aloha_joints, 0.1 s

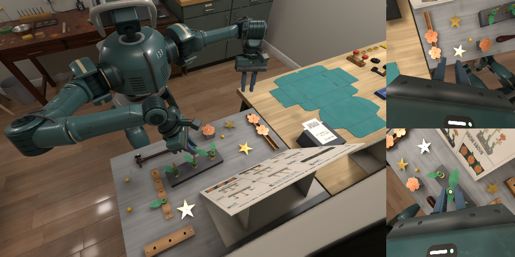R joints 110 38 -97 106 -81 65 19, 484 -59 155, 29 35 -89, 78 -63 0, 18. L joints 98 71 -70 116 -78 92 9, 420 273 192, 27 -22 -93, -63 -77 0, 22. Torso joints 288. Base. Camera 749 -252 694, -49 36 -79, 62 78 -2
[1.706, 1.231, -1.228, 2.030, -1.368, 1.610, 0.160, 0.20, 1.925, 0.655, -1.693, 1.849, -1.419, 1.139, 0.323, 0.16, 0.288, 0.000, 0.000, 0.000]

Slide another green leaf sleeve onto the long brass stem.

[1.706, 1.228, -1.228, 2.027, -1.369, 1.611, 0.160, 0.20, 1.881, 0.661, -1.747, 1.876, -1.483, 1.073, 0.343, 0.09, 0.287, 0.000, 0.000, 0.000]
